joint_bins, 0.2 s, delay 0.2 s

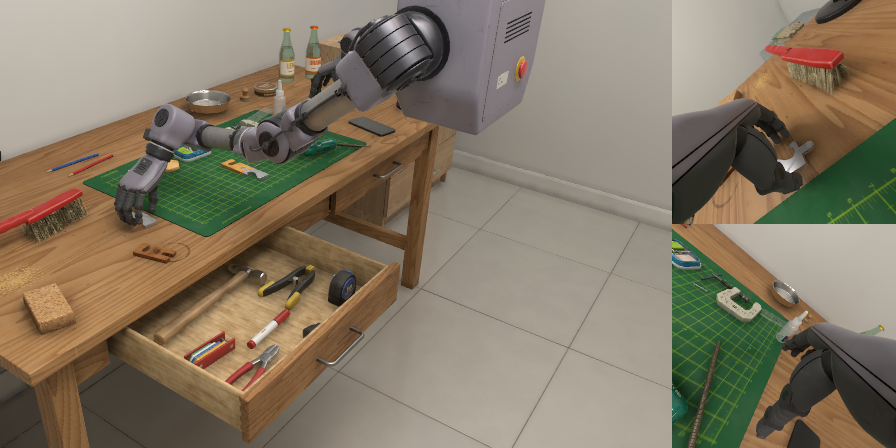R joints 23 24 89 24 -76 0, 592 -424 879, 0 0 -100, 100 0 0, 96, tips 15 -12 123, 26 105 124, 5 106 125, -16 106 122, -40 102 103. L joints 43 -7 36 -43 -82 97, 630 296 785, 0 0 -100, -9 -100 0, 54, tips 15 -13 124, 24 -81 125, 5 -81 125, -14 -82 121, -35 -82 110. Torso joints 433. Base. Camera -475 1181 1555, 46 -73 -50, -83 -56 5

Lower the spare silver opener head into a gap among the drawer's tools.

128 128 128 128 128 128 255 128 128 128 128 128 128 128 128 128 128 128 128 128 128 128 129 128 123 128 131 130 144 128 128 128 128 128 128 128 128 128 128 128 128 128 128 128 128 128 128 128
